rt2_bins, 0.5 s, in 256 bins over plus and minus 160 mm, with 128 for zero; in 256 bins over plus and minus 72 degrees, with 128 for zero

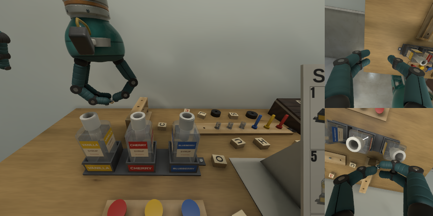R 421 116 177, 0 1 -100, -31 95 1, 4, tips 0 -12 129, 12 10 131, -12 7 130. L 441 367 259, 0 0 -100, 8 -100 0, 40, tips 0 29 145, 12 -28 147, -12 -28 146. Base. Head 0 30. Camera 198 0 287, 87 0 -50, 0 -100 0

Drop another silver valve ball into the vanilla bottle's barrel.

0 110 159 125 128 128 117 251 128 128 128 128 128 128 128 128 128 128 128 128 128 128 128 173 128 128 128 128 128 128 128 128 128 128 128 128 128 128
